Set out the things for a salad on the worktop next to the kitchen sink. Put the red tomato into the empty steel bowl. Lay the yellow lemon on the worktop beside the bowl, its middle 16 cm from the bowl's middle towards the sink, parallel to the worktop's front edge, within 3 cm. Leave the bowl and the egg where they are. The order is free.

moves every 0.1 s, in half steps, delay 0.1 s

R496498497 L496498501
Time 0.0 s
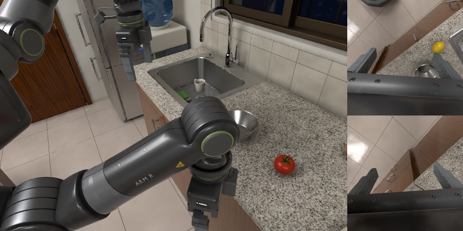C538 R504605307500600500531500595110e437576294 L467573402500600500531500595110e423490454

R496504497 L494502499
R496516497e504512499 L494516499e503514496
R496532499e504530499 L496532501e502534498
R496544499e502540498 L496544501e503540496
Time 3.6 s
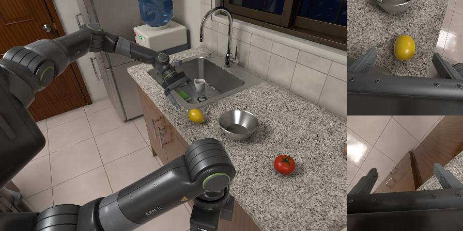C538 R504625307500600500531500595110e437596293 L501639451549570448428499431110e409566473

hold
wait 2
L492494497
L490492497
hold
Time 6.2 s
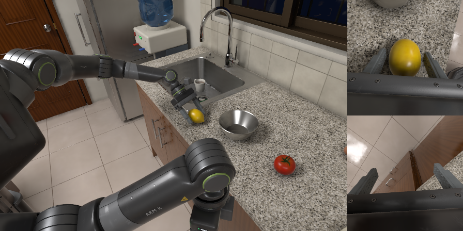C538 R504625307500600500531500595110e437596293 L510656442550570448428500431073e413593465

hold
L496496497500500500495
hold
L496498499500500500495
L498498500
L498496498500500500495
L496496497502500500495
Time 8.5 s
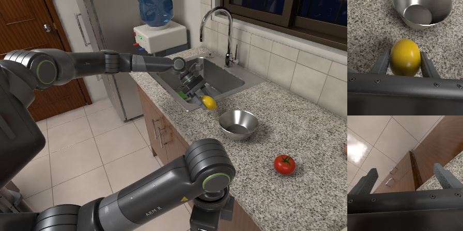C538 R504625307500600500531500595110e437596293 L526644451557570457441499419055e421589464

L534500517500490500500
L511498506502496500500
hold
hold
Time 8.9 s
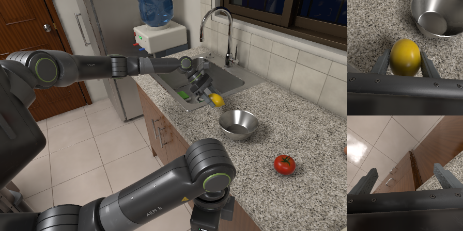C538 R504625307500600500531500595110e437597293 L533645454560570461446500416055e428593459

hold
L496516499
L494534499
L494538497
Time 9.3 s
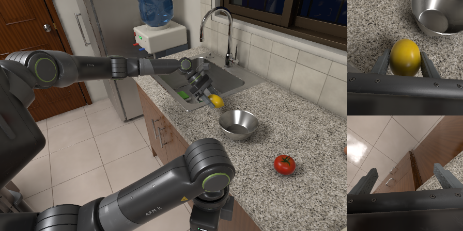C538 R504625307500600500531500595110e437596293 L532648454560570461446500416055e428593459

L496532497
L496526499
L496518499
hold
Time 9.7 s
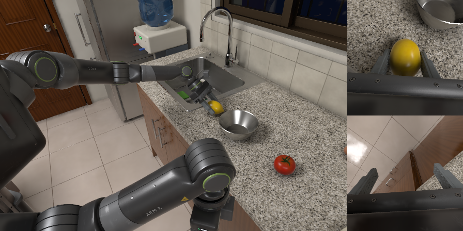C538 R504625307500600500531500595110e437596293 L532655454560570461446500416055e430598456

L496498497
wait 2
L496496499500500500527
hold
L496496497
hold
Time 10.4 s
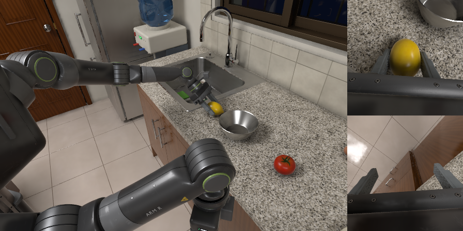C538 R504625307500600500531500595110e437596293 L532656454560570461446500416055e430599455

hold
hold
hold
hold
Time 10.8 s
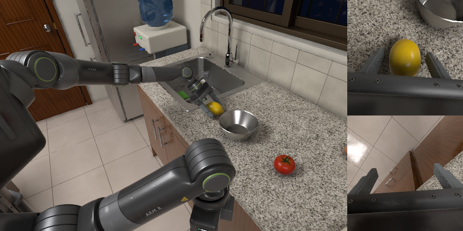C538 R504625307500600500531500595110e437596293 L532656454560570461446500416082e430599455

L494484501
L485462506
L484440500
L489426480
L502430454
